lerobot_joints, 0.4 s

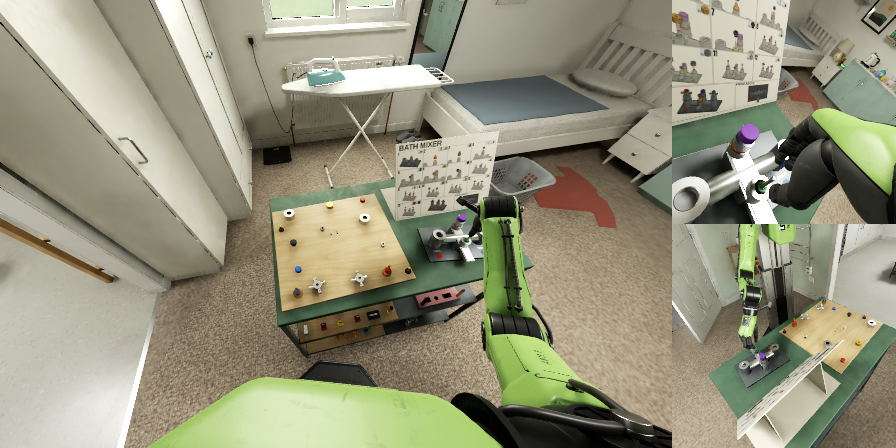R joints 26 26 80 -79 40, 592 -415 131, 0 0 -100, 70 -72 0, 25, tips 15 27 125, 24 66 126, 6 67 126, -10 40 66. Torso joints 786. Base. Camera 124 6 734, 60 5 -80, 9 -100 0
{"j1.pos": 26.1, "j2.pos": 25.6, "j3.pos": 80.3, "j4.pos": -78.7, "j5.pos": 40.1, "grip.pos": 26, "thumb_x.pos": 14.7, "thumb_y.pos": 27.0, "thumb_z.pos": 124.6, "index_x.pos": 23.6, "index_y.pos": 66.5, "index_z.pos": 125.6, "middle_x.pos": 6.0, "middle_y.pos": 67.3, "middle_z.pos": 125.7, "ring_x.pos": -9.8, "ring_y.pos": 40.3, "ring_z.pos": 65.6, "t1.pos": 786.5, "forward.pos": 0.0, "left.pos": 0.0, "turn_left.pos": 0.0}

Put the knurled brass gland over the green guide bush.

{"j1.pos": 26.7, "j2.pos": 25.9, "j3.pos": 81.7, "j4.pos": -80.9, "j5.pos": 40.4, "grip.pos": 26, "thumb_x.pos": 14.8, "thumb_y.pos": 26.4, "thumb_z.pos": 124.6, "index_x.pos": 23.6, "index_y.pos": 66.4, "index_z.pos": 125.6, "middle_x.pos": 5.9, "middle_y.pos": 67.4, "middle_z.pos": 125.7, "ring_x.pos": -9.8, "ring_y.pos": 40.3, "ring_z.pos": 65.7, "t1.pos": 786.5, "forward.pos": 0.0, "left.pos": 0.0, "turn_left.pos": 0.0}
